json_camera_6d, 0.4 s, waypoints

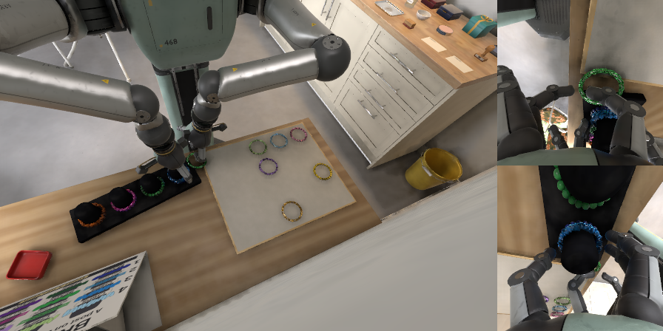R -225 12 733, -3 42 91, -69 -66 28, 78, tips 0 -49 145, 23 46 147, 0 47 147, -23 102 129. L -193 -49 803, -34 48 81, 42 85 -32, 16, tips 0 18 129, 23 -100 131, 0 -16 130, -23 -102 129. Base. Camera 713, 9 -50 -86
{"right": {"position": [-0.225, 0.012, 0.733], "rotation": [-0.721, 0.621, -0.306, -0.692, -0.663, 0.284], "gripper": 0.078, "thumb": [0.000, -0.049, 0.145], "index": [0.023, 0.046, 0.147], "middle": [0.000, 0.047, 0.147], "ring": [-0.023, 0.102, 0.129]}, "left": {"position": [-0.193, -0.049, 0.803], "rotation": [0.840, -0.229, 0.492, 0.420, 0.849, -0.321], "gripper": 0.016, "thumb": [0.000, 0.018, 0.129], "index": [0.023, -0.100, 0.131], "middle": [0.000, -0.016, 0.130], "ring": [-0.023, -0.102, 0.129]}, "base": [0.000, 0.000, 0.000]}

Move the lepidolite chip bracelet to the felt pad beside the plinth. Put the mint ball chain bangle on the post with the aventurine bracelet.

{"right": {"position": [-0.211, -0.005, 0.731], "rotation": [-0.746, 0.567, -0.348, -0.662, -0.685, 0.304], "gripper": 0.079, "thumb": [0.000, -0.049, 0.145], "index": [0.023, 0.047, 0.147], "middle": [0.000, 0.048, 0.147], "ring": [-0.023, 0.102, 0.129]}, "left": {"position": [-0.066, -0.049, 0.803], "rotation": [0.975, 0.060, 0.213, 0.030, 0.918, -0.396], "gripper": 0.016, "thumb": [0.000, 0.018, 0.128], "index": [0.023, -0.103, 0.128], "middle": [0.000, -0.016, 0.130], "ring": [-0.023, -0.102, 0.129]}, "base": [0.000, 0.000, 0.000]}
